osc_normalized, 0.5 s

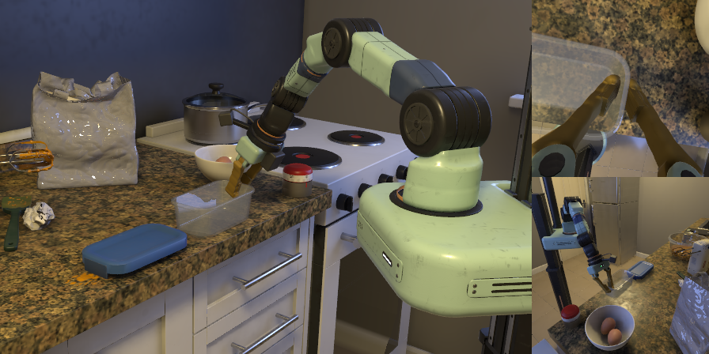R 262 -438 51, 35 -35 -87, -72 -70 -1, 3. Camera 419 783 459, -16 -94 -30, -99 16 3

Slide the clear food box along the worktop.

[-0.030, 0.063, 0.015, 0.002, 0.005, -0.504, 1.00]
